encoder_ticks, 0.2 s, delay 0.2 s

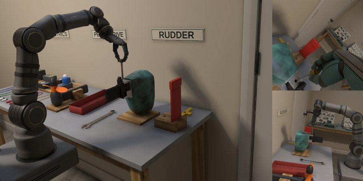R joints -7 7 -7 79 -36 88 81, 462 -98 299, 0 -1 -100, 14 -99 1, 10, tips 13 29 104, 20 51 105, 5 52 105. Torso joints 457. Base. Camera -325 -903 522, 70 65 -31, 66 -75 -9
1970,2132,1971,2949,1637,3049,2973,10,13,29,104,20,51,105,5,52,105,457,0,0,2048

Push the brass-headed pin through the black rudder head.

1963,2114,1974,3002,1623,3014,3011,0,14,41,100,19,45,103,5,45,102,457,0,0,2048
